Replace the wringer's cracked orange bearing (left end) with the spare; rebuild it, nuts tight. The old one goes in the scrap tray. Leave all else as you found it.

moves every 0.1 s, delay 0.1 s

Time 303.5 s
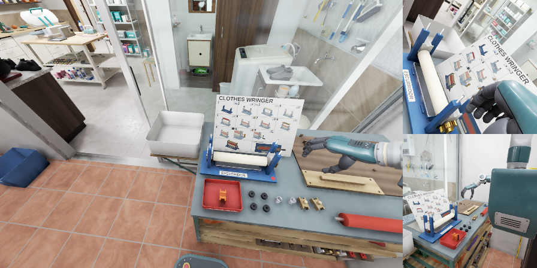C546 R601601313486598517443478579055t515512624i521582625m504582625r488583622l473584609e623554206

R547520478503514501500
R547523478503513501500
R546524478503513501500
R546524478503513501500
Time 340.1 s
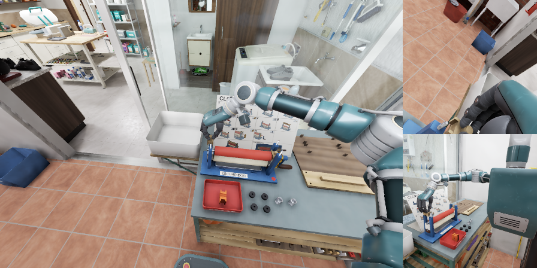C546 R511605350500600500400500508004t516538624i521557625m504558625r489570627l470570612e593550294

R504504497500499505500
R504506497499499504500
R501507498
R498507499
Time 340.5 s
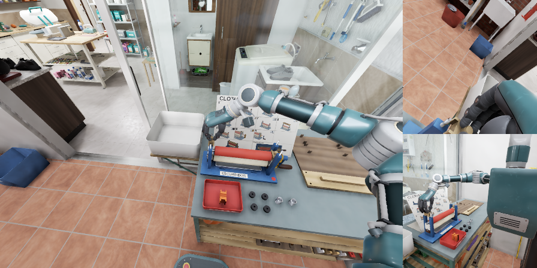C546 R513607349495600499400495507004t516538624i521557625m504557625r489570627l470570612e594554292

R497507499
R498505499500500500500m500496499r500506501l500506500
R499502499
Rr500506501l500506500
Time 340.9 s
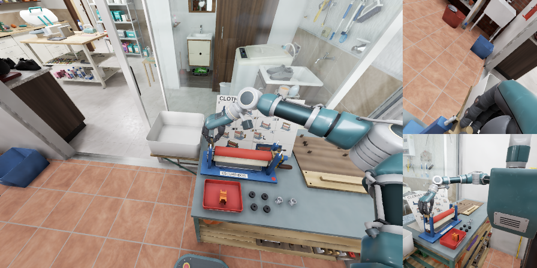C546 R513610349495600499400495507004t516538624i521557625m504557625r489573627l470573612e595555292

Rm501496498r500506500l501506499
R499500499r500506500l501506499
R499504499r500506500l501506499
R499510499500500499500
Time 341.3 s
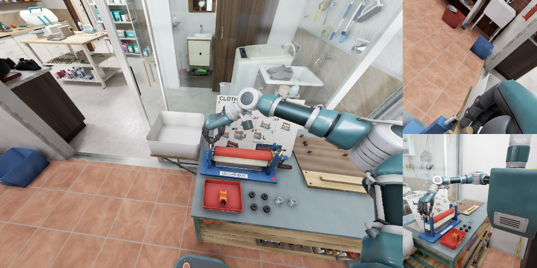C546 R513610349495600499400495507004t516538624i521557625m504558625r489580628l471581611e595555292

R498515499
R498518499501499498500
R499517499e497506502
R499515499e497503503
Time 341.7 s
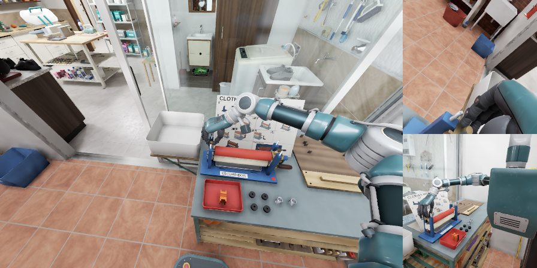C546 R512616349496600499400496506004t516538624i521557625m504558625r489583628l471583611e594558293

R499511499e498503501
R499507499e499505501
R499502499
hold
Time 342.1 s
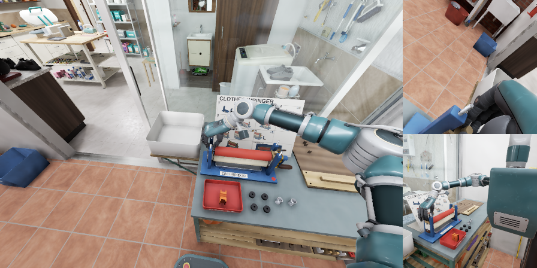C546 R512619349496600500400496506004t516538624i521557625m504558625r489583628l471583611e593557293

Rr499506500l501506498
hold
Rt500507498i500496499m500497499r500504500l501503499
Rt500502499i500498499m500499499r500497500l500497501
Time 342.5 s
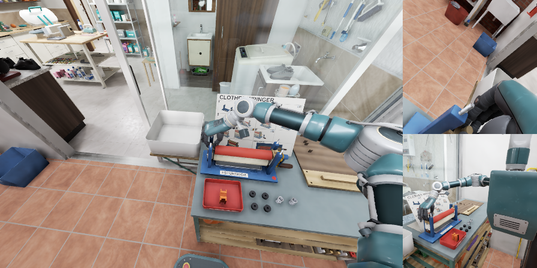C546 R512619349497600500400497506004t516538624i521557625m504558625r488588628l472588609e593557293

R499501499t500499500i500501500m500501500r501495500l499496502
Rt500498500i500501500m500501500
Rt500498500i500502500m500502500l499500500
Rt500498500i500503500m500503500l500502500
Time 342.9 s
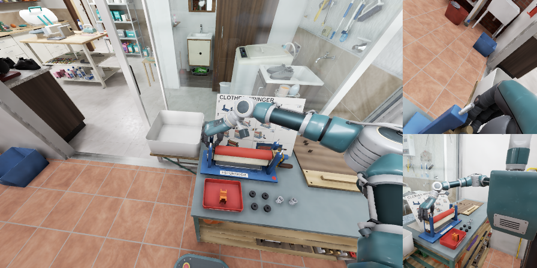C546 R512619349496600500400497506007t516537624i521558625m504559625r489584628l471585611e593557293

Rt500494500i500507500m500507500r499507499l500506498
Rt499488500i499514500m500513500r499513497l501511496
Rt499486500i499516500m500514500r499516496l501511496
Rt499485501i499513500m500508500r499515496l501507497
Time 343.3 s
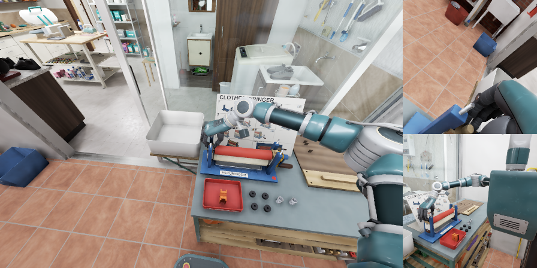C546 R512619349496600500400496506020t516533623i521568625m504568625r488592626l471592608e593557294

Rt499484501i500502500m500501500r500511497l500502499
R501500499t499484501i500497500r500507498l500498501
R501499499t498483502l500497501
R502493499500500499500t498483502r500502499l501497502
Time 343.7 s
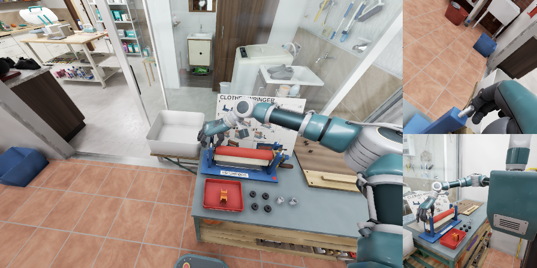C546 R512619349496600500400496506030t516528622i521573625m504572625r488605623l472596607e594557293

R502483499t498483502l501496501
R500468499t499494501l500496501
R498457498t501506500e501480499
R498457498t501510500l499502499e501478498
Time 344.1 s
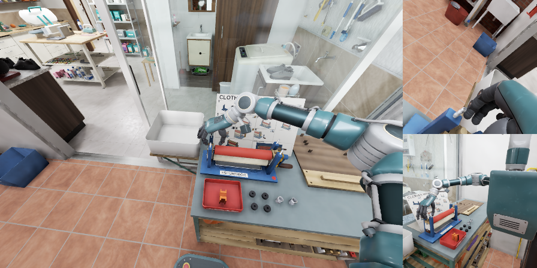C546 R513610349497600500400497506045t514512625i521572625m504572625r488607622l473588610e594552293

R501464496r500498500l499500500
R513477489500499500500r500497500l500497500
R526486482500498500500r500496500l500494500
R539494474500498499500r500496500l499499499e529500472
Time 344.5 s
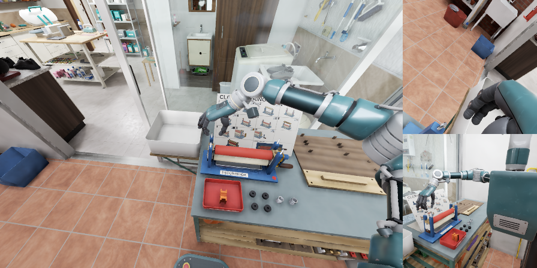C546 R517597346497600500400497505035t515522624i521572625m504572625r488604622l473583611e600547288

R545498470500498499500r500496500l499501499e532500465
R547500468500497499500r500496500l500498498e532503461
R546501468r500495500l499499498e529506460
R546500468500498499500r500495500l500494498e527505457
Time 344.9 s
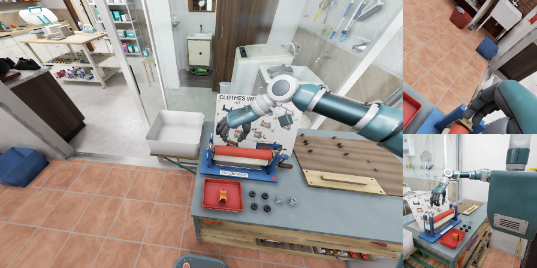C546 R535596334498600500400498502035t515522624i521572625m504572625r488599622l474578611e612548272

R546500468500498499500r500495500l498501499e524506456
R547501468500497499500r500496500l499497499e521506455
R546505469r500496500e517505456
R544514470499497499500r500496500
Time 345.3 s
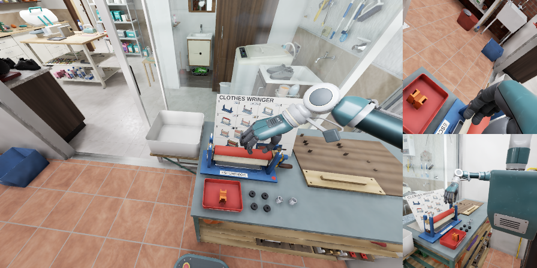C546 R555597322498600501400498498035t515522624i521572625m504572625r488594622l472575609e621550254

R540524473499497499500r500495500
R533536478500497499500r500495500
R526545482500498499500r500495500
R521550485500498499500r500496500
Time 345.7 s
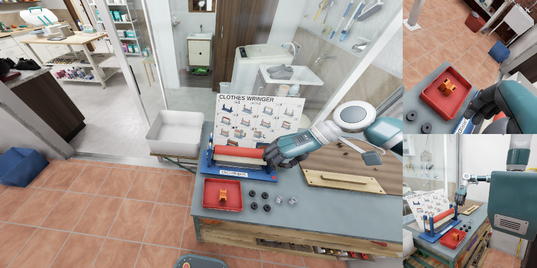C546 R570608312499600501400499495035t515522624i521572625m504572625r488588622l472573609e624554241

R519552487500498499500r500496500
R518550488500498499500r500496500e501506494
R516545489500498499500r500495500
R511533491r500495500
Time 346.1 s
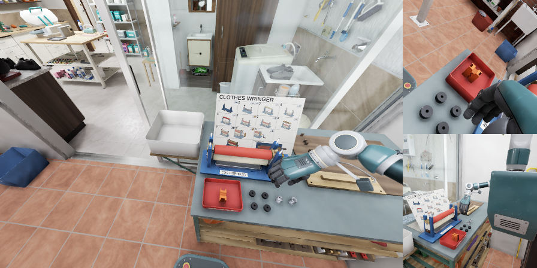C546 R579629306499600500400499492035t515522624i521572625m504572625r488583622l472573609e625558238

R507522493r500495500
R503510496r500495500
Rr500495500
Rr500495500
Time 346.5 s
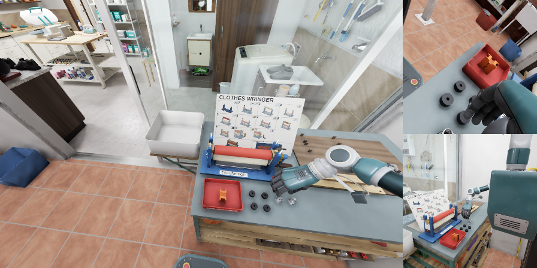C546 R582637304500600500400500491035t515522624i521572625m504572625r488577622l472573609e625559238

Rr500496500
R499500500501499500500
hold
R498503498
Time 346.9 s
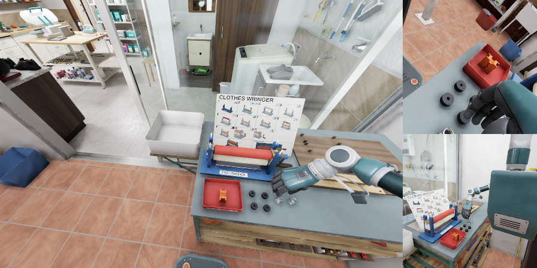C546 R582638305500600501400500490035t515522624i521572625m504572625r488572622l472573609e625559238

R498508495
R498517494
R499524495
R499525497
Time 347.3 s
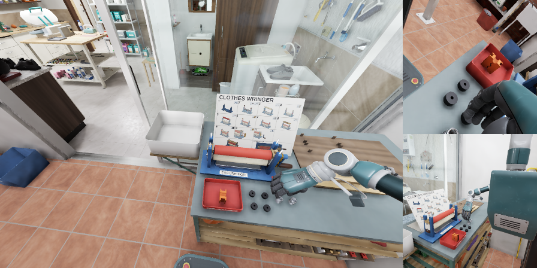C546 R582642303500600501400500490035t515522624i521572625m504572625r488572622l472573609e624561239

R499519498
R499511499
hold
hold
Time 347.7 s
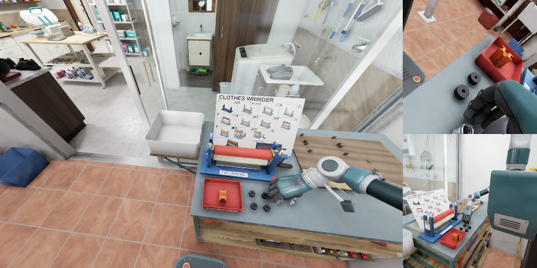C546 R582650303500600501400500490035t515522624i521572625m504572625r488572622l472573609e624562240

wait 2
Rt500503500i500498500m500498500r500497500l500497500
Rt500505500i500496500m500496500r500495500l500495500
Rm500496500r500495500l501495500
Rt500505500i500496500m500496500r500495500l501495500
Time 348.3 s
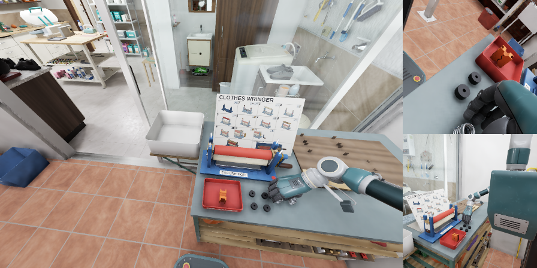C546 R582650303500600501400500490029t515525624i521569625m504569625r488569622l472570609e624562240

Rt500504500i500496500m500496500r500495500l500495500
Rt500504500m500496500r500495500l500495500
Rt500504500i500496500m500496500r500495500l500496500
Rt500504500i500496500m500496500r500495500l500495500
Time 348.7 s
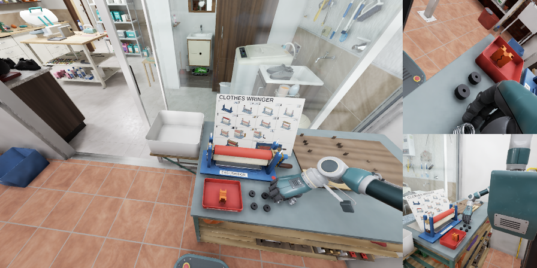C546 R582650303500600501400500490020t515530624i521565625m504565625r488563622l472564609e624562240

Rt500505500m500496500r500495500l500495500
Rt500499500i500501500m500496500r500495500l500495500
Rt500502499i500499500m499500500
Rt500507498i500497499m500500499r499500500l500501500
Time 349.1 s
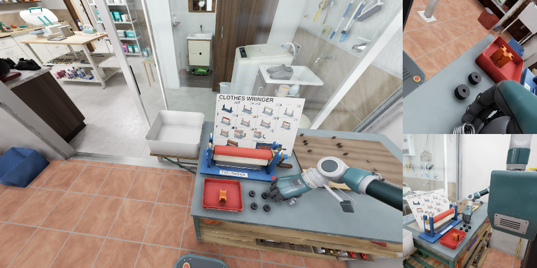C546 R582649303500600501400500490017t515530625i521564625m504561625r488557622l472558609e624562240

Rt501510497i500495499m500500499l500501500
Rt500508498i500496499r500501500
R498499499i500495499m500497499
R498492499
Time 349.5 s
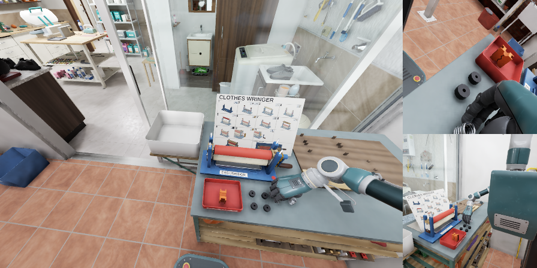C546 R582650303500600501400500490015t515533624i521564626m504562625r487557622l472559609e624562240

R499482499
R499468499t501507498
R498457499t501508498
R492451503
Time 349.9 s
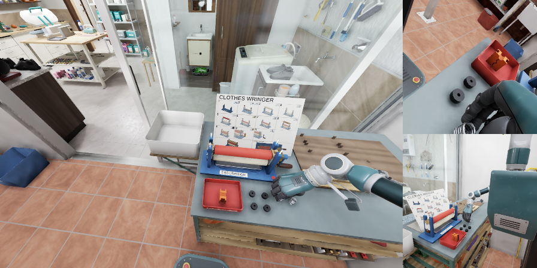C546 R582640303500600501400500490015t515533624i521564626m504562625r488557622l472559609e625560236

R486450507t501509498i500494498e501489501
R480450512t501510497
R476450514
R475450515
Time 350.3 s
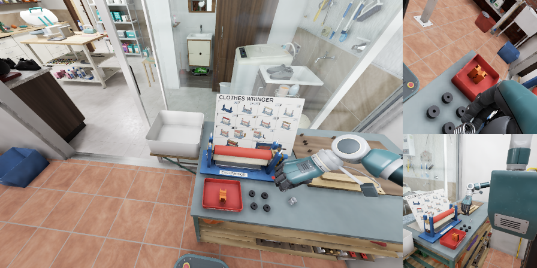C546 R576620307500600501400500490015t515533624i521563625m504562625r488557622l472559609e625556238

R474450515i499493498
R471454517
R466459520e492487532
R460469525499500500500e488487541
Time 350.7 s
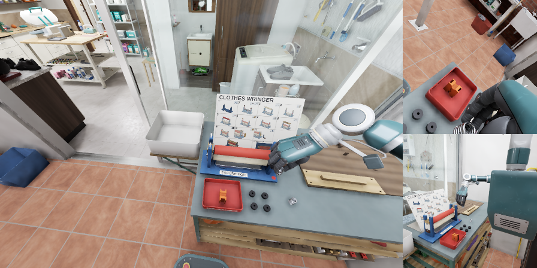C546 R565601314500600501400500490015t515533624i521564625m504562625r488557622l472559609e623551249

R455479528e484488545
R452491530e480492547
R451497530e478495545
R450499530e475496544
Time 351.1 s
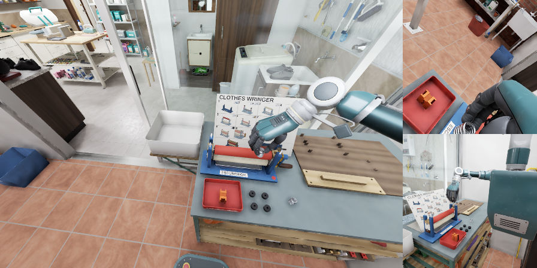C546 R547593326500600500400500490015t515533624i521564625m504562625r488557622l472559609e615547268

R451500530e471497544
R451500530e468497542
R451500530e465497540
R453501529e463500538
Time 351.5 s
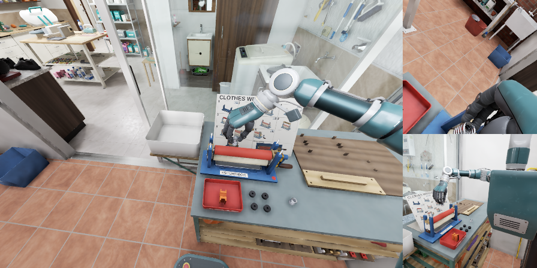C546 R527593338501600500400500490015t515533624i521564625m504562625r488557622l472559609e601545285

R457503527e465502532
R468509519e473506523
R481518511e483509514
R492528504e493513506
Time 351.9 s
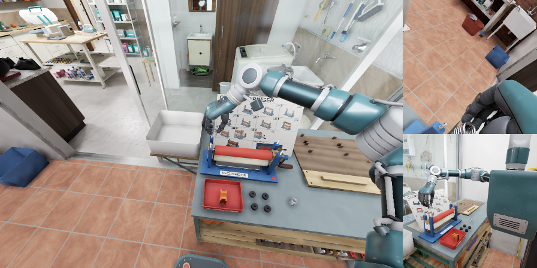C546 R512596348501600500400501490015t515533624i521564625m504562625r488557622l472559609e591547295

R498535500e497518504
R499531499e499517502
R498521499e499510501
R498511499t501508498m501496499e499507501
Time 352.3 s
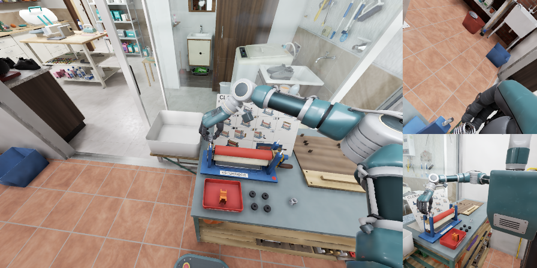C546 R511608349500600500400500490015t515533624i521564625m504562625r488557622l472559609e589553296

Re499504501
hold
hold
R501503499499500501500
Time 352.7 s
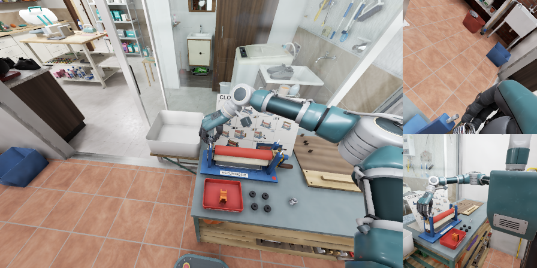C546 R511610349500600500400500490015t515533624i521563625m505561625r488557622l472559609e590553296

R503506500497500501500
R503509500
R500509499
R499510498
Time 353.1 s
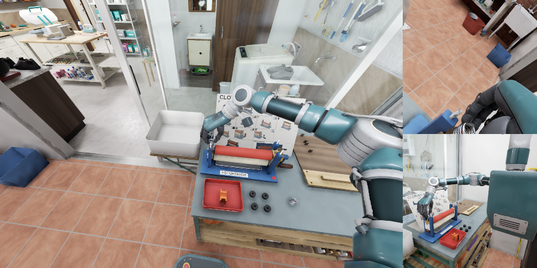C546 R512613350499600498400499490015t515533624i521563625m505561625r488557622l472559609e589556296

R499509498
Rr500498499
R499502499
hold
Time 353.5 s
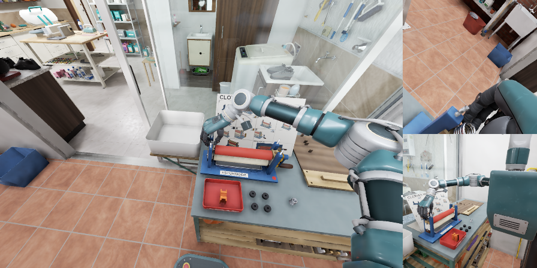C546 R512615350499600498400499490015t515533624i521563625m505561625r488557622l472559609e590557296

hold
R499500499
hold
hold
R499500499
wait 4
Rm500498499
Rt500504499i500497499m500499499r500499500
R499501499t500499500i500501500m500501500r500501500
Rl500501500
Rt500498500i500502500m500502500r500502500l500502500
Rt500498500i500502500m500502500r500503500l500503500
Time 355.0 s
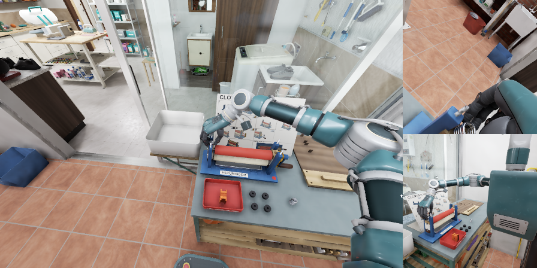C546 R512615349499600498400499490018t515531625i521565625m504563625r487559622l472560609e589557296

R499500499t500497500i500503500m500504500r500504500l500504500
Rt500492500i500508500m500508500r500511500l500513500
Ri500506500r500511500l500511500
Ri500503500l500509500
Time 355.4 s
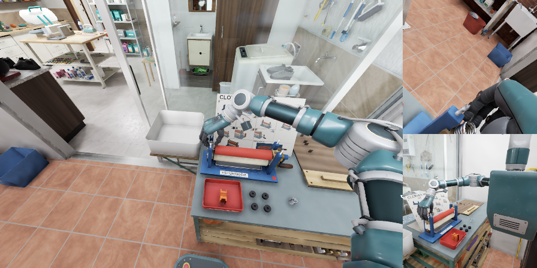C546 R512616349499600498400499490031t515524625i521571625m504570625r487568622l472570609e589557296

hold
hold
hold
R499495499
R499487499
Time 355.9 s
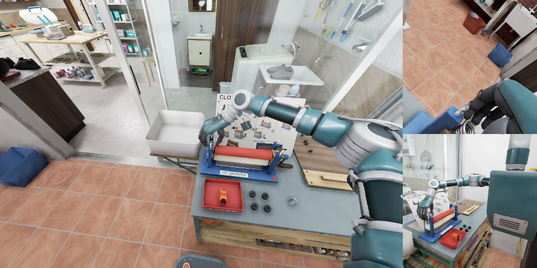C546 R512615349499600498400499490034t515522625i521571625m504571625r487572622l472573609e589557296

R499475499
R499464499
R500461498e501482499
R503467496e503483497
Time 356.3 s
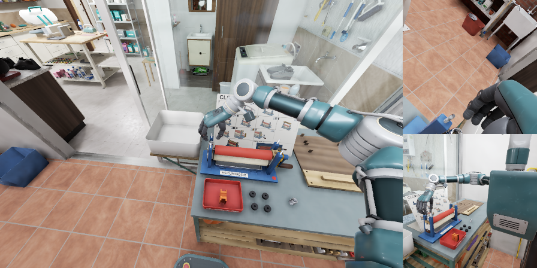C546 R512602349499600498400499490034t515522625i521571625m504571625r487572622l472573609e590551296

R513478490e512488490
R527487484
R540494477
R546498473
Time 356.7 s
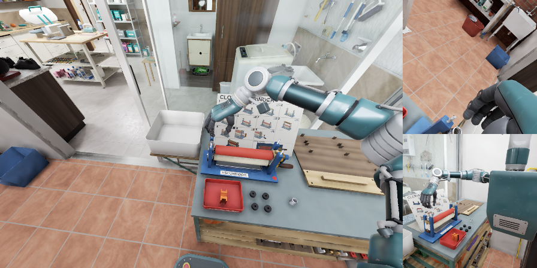C546 R523596343499600498400499490034t515522625i521571625m504571625r487572622l472573609e599548288

R547500471500500500500e534502463
R547500471e532500460
R547500472e529501459
R548500472500500499500
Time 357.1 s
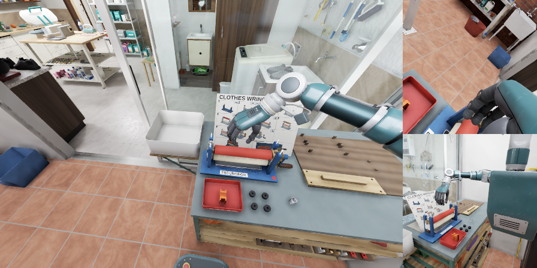C546 R543596332499600499400499491034t515522625i521571625m504571625r487572622l472573609e612549272

R548500472
R548500472
R548501472500500499500
R547504472
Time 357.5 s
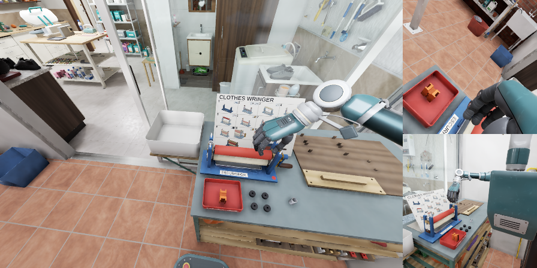C546 R563596321499600499400499491034t515522625i521571625m504571625r487572622l472573609e621551254

R545512473e511505460
R542523475e508505465
R536534479500500500500e505506471
R529543483
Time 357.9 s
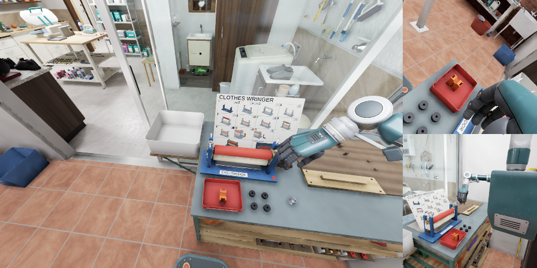C546 R581605311499600499400499491034t515522625i521571625m504571625r487572622l472573609e625554240

R524547486501500499500
R522549486
R520548487
R519545488
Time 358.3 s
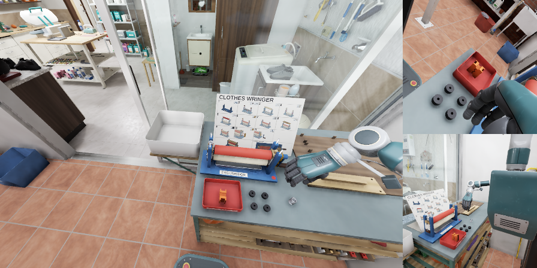C546 R591625306499600500400499491034t515522625i521571625m504571625r487572622l472573609e625557235

R516536490
R511525492
R505514495
hold
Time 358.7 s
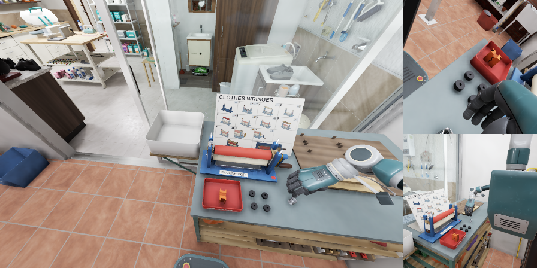C546 R596637303499600500400499490034t515522625i521571625m504571625r487572622l472573609e625559234

hold
hold
hold
R498506498
R496513496
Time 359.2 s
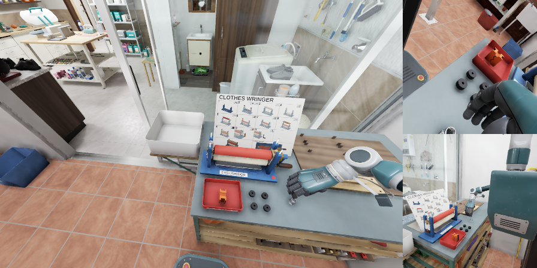C546 R596638302500600500400500491034t515522625i521571625m504571625r487572622l472573609e625559234

R496521495
R496525496501500499500
R497522498
R498515499e499502508
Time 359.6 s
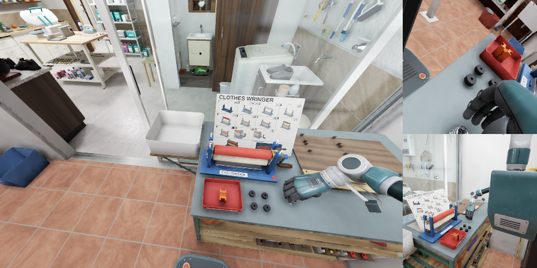C546 R595647301500600500400500491034t515522625i521571625m504571625r487572622l472573609e625562236

R499507499
hold
hold
hold
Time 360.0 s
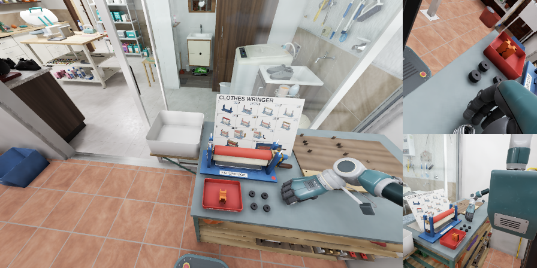C546 R595650301500600501400500491034t515522625i521571625m504571625r487572622l472573609e625562237

Rt500504500i500497500m500498500r500497500l501497500
Rt500506500i500495500m500496500r500494500l501495500
Rt500506500i500495500l500495500
Rt500505500i500495500m500496500r500494500l500495500
Rt500505500i500495500m500496500r500494500l500495500
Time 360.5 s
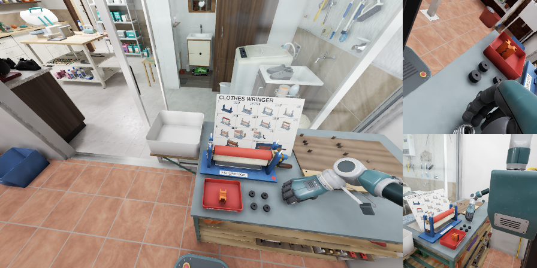C546 R595650301500600501400500491024t515528625i521566625m504568625r487566622l472569609e625562237

Rt500504500i500495500m500496500r500494500l500495500
Rt500504500i500495500m500496500r500494500l500495500
Rt500500499i500499500m500496501r500494500l500495500
Rm500496500r500494500l500495500
